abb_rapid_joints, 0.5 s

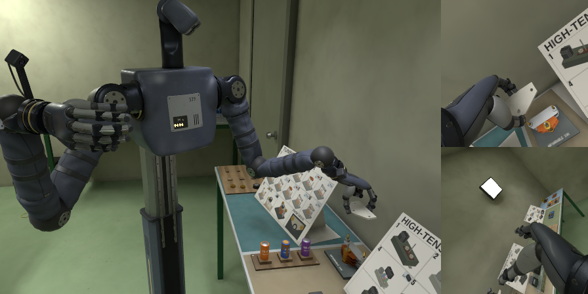R joints 13 36 44 129 91 -77 74, 423 -315 602, 32 95 -4, 95 -32 -1, 96, tips 15 -12 123, 21 106 124, 4 106 125, -13 107 122, -28 104 102. L joints 11 15 5 106 -17 -84 48, 536 409 201, 15 7 -99, -59 -79 -15, 52, tips 15 -11 124, 24 -79 125, 6 -79 125, -10 -43 56, -22 -42 51. Torso joints 929. Base. Camera 939 -496 711, -75 58 -32, 62 79 0
T_ROB_R: MoveAbsJ [12.7,36.0,44.4,129.5,90.9,-77.2,74.4], vmax, fine, tool0;
T_ROB_R: g_MoveTo 96.0;
T_ROB_R: Set_thumb [14.9,-12.0,123.1];
T_ROB_R: Set_index [21.1,105.6,124.2];
T_ROB_R: Set_middle [3.9,106.3,125.3];
T_ROB_R: Set_ring [-12.5,106.7,121.6];
T_ROB_R: Set_little [-28.1,104.4,102.2];
T_ROB_L: MoveAbsJ [10.6,15.2,5.0,105.9,-16.6,-83.6,48.0], vmax, fine, tool0;
T_ROB_L: g_MoveTo 52.5;
T_ROB_L: Set_thumb [15.2,-11.5,124.4];
T_ROB_L: Set_index [24.2,-78.8,125.4];
T_ROB_L: Set_middle [5.9,-79.0,125.2];
T_ROB_L: Set_ring [-10.0,-42.6,56.0];
T_ROB_L: Set_little [-21.8,-41.7,50.5];
Set_torso [928.7];
Set_base [0.0,0.0,0.0];

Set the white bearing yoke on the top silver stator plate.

T_ROB_R: MoveAbsJ [12.7,36.0,44.5,129.6,90.9,-77.2,74.5], vmax, fine, tool0;
T_ROB_L: MoveAbsJ [14.5,13.8,1.1,90.4,-16.3,-84.1,55.6], vmax, fine, tool0;
T_ROB_L: g_MoveTo 37.6;
T_ROB_L: Set_thumb [15.9,-24.3,122.5];
T_ROB_L: Set_index [24.3,-72.9,125.3];
T_ROB_L: Set_middle [6.2,-72.9,123.6];
T_ROB_L: Set_ring [-10.1,-42.8,56.0];
T_ROB_L: Set_little [-21.1,-40.9,50.9];
